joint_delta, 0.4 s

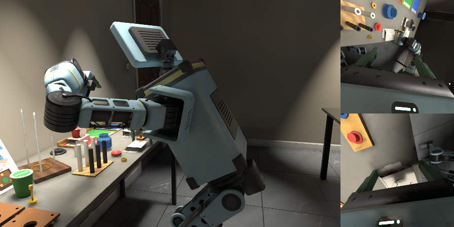R joints 107 68 -94 126 77 -80 156, 394 -303 24, -2 1 -100, -99 13 2, 110. L joints 131 53 -75 114 128 -61 62, 446 89 357, 1 -79 -61, 0 -61 79, 98. Torso joints 361. Base. Camera -221 1126 533, 28 -93 -21, -96 -29 -1

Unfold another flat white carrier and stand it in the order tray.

R483509523458553575348500 B500500500
